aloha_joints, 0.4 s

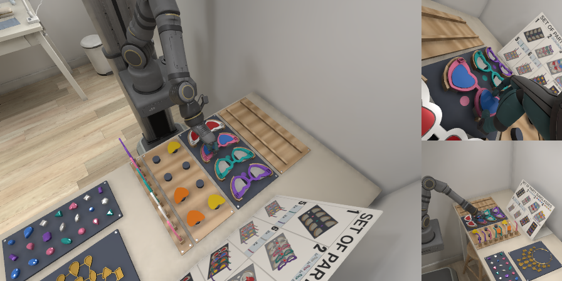R joints -50 27 -49 123 89 18 -78, 497 57 847, -1 1 -100, 99 11 0, 21, tips 14 15 91, 14 61 92, 5 38 53. Torso joints 496. Base. Camera 830 -128 1434, -50 29 -82, 52 85 -2
[-0.873, 0.463, -0.863, 2.143, 1.553, 0.315, -1.366, 0.26, 0.014, 0.015, 0.091, 0.014, 0.061, 0.092, 0.005, 0.038, 0.053, 0.496, 0.000, 0.000, 0.000]

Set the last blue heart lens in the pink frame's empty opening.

[-0.824, 0.487, -0.829, 2.138, 1.654, 0.353, -1.488, 0.26, 0.014, 0.014, 0.091, 0.014, 0.062, 0.092, 0.005, 0.038, 0.053, 0.496, 0.000, 0.000, 0.000]
